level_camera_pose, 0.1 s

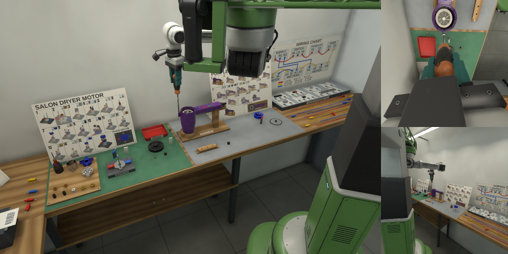R -84 459 1096, 0 100 0, 58 0 -82, 33. Base. Camera 793, -2 55 84, 100 3 0
R479615524500600500558500418033 B500500500

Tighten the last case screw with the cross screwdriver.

R479614524500600500580500441024
